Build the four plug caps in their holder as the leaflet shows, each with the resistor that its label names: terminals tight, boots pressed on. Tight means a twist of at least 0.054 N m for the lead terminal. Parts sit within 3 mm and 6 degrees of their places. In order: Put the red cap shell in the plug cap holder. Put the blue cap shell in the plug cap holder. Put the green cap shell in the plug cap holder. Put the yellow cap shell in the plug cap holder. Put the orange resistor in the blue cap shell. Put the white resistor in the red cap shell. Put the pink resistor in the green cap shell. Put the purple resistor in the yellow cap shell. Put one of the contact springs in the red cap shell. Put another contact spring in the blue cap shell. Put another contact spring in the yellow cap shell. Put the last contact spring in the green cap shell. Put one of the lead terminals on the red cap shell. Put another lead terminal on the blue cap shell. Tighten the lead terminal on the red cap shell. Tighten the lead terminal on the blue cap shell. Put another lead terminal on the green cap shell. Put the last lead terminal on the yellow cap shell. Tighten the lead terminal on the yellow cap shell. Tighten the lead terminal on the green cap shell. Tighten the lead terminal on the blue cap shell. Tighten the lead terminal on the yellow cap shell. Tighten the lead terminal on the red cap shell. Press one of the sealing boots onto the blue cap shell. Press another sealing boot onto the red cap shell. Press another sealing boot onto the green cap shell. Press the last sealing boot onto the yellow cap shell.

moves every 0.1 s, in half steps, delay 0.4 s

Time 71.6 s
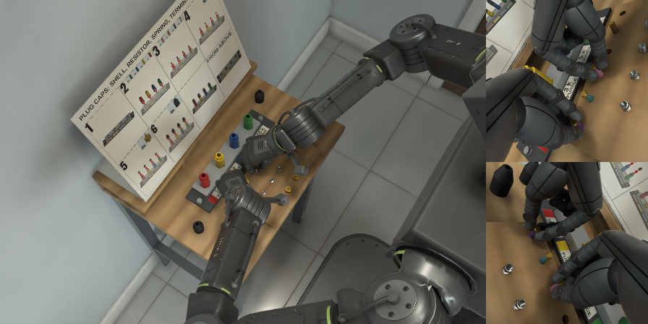C567 R504788368500600500400500496001t513532605i520545606m506547606r492534554l482533548e588731413 L494788353500600500535500406001t512469605i521455606m505457605r491466554l482467549e485719262

R495398549500506500500e499444540 L477398542500494500500
R489426589500510500500 L459426573500490500500
R483456620500512500500 L448458596499486499500
R483480628500514500500 L451482590500486500500
R484494616500512500500 L464500569500488500500
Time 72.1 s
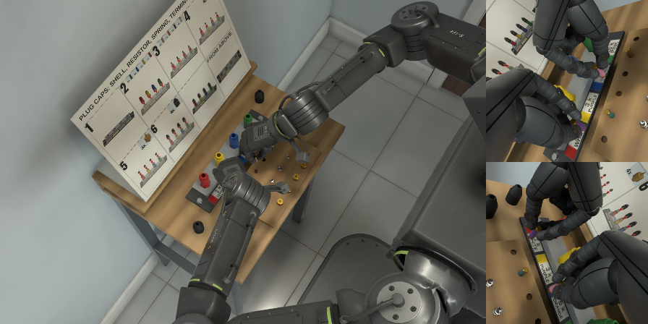C567 R503770372500600500400500497001t513533605i520545606m506547606r492535553l482533548e587724418 L492770356499600500536500407001t512469605i520454606m505457605r492466553l482467548e481710263

R490508579 L480514537t502498499r500499499e505506540
R497518542500504500500 L491526514e505508523
R500524517 L499526501
R501524504 L500518497
R500518500
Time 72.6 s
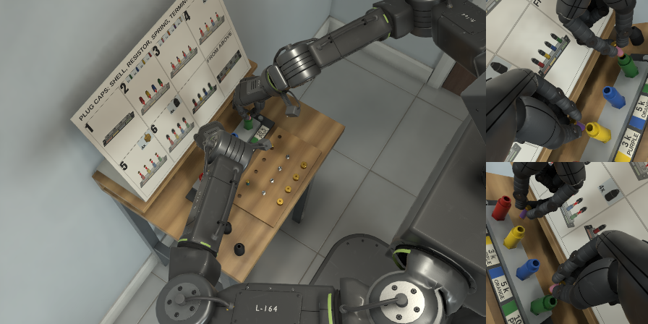C567 R500766395500600500400500505001t513533605i520545606m506547606r492535553l482533548e592717425 L483766372500600499544499410001t512469604i520454606m505457605r492466553l482467548e480709277

L501504499
R501502499
hold
hold
R501504499 L499504499
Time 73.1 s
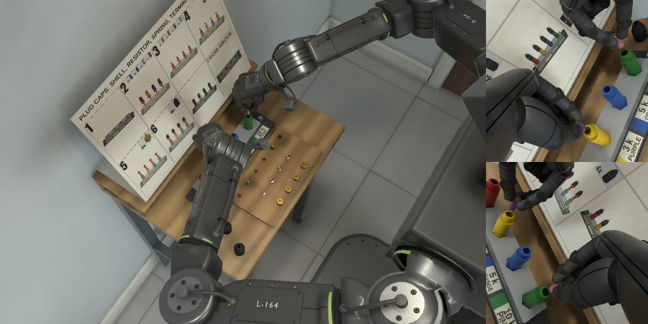C567 R499770397500600500400500506001t513533605i520545606m506547606r492535553l482533548e592718424 L482770372500600500544500410001t513469604i520454606m505457605r492465553l482467548e481710278

R500508497 L499508499
R500510497 L499510499
R500510497 L500510497
R503508497 L501508499
R503508497 L501508499
R501508499t500504499m500497498 L501508499
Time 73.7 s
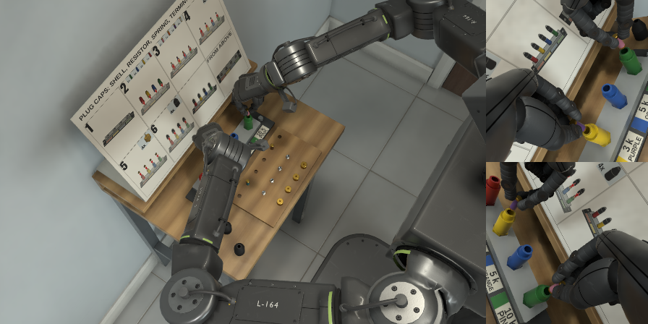C567 R499771397500600500400500506001t513533605i520545606m506547606r492535553l482533548e592718424 L482771372500600500544500410001t513469604i520454606m505457605r492465553l482467548e481711278

R501510499 L501510499
R501512499 L501512499
R501512499 L501512499
R501508499 L501508499
R501504499
